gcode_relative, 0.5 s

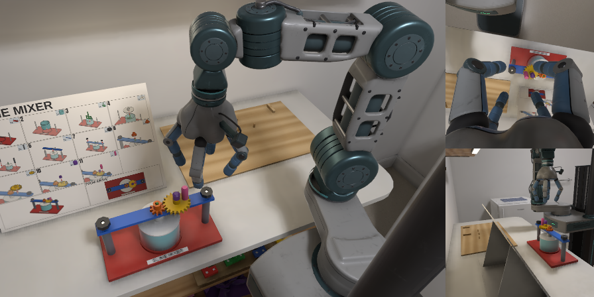R 309 233 261, 1 2 -100, 58 82 2, 79, tips 0 -49 157, 49 0 158, 0 49 157, -49 0 158. Base. Camera -136 425 736, 66 -34 -66, -41 -91 6

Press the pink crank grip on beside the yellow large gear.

G91 G1 X-25.0 Y-24.1 Z-7.8 A-0.3 B0.1 C-0.1 S79.7
